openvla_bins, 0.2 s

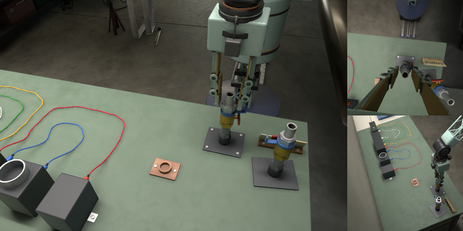R 153 -47 723, 6 70 71, 94 20 -28, 49. Base. Camera 680, -6 -70 -71

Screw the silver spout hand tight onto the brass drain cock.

128 128 128 124 84 84 71 128 128 128
